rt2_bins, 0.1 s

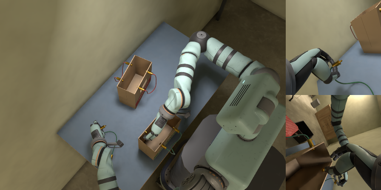R 325 146 211, 30 24 -92, -15 97 21, 32, tips 13 17 105, 18 62 106, 3 62 105. L 528 242 118, 19 -34 -92, -91 30 -29, 1, tips 15 -29 89, 16 -47 91, 5 -38 53. Base. Camera 172 406 1310, 23 -31 -92, -80 -60 0

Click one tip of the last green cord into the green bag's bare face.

0 128 128 128 128 128 128 153 128 128 128 128 128 128 128 128 128 127 127 130 127 126 115 254 128 128 128 128 128 128 128 128 128 128 128 128
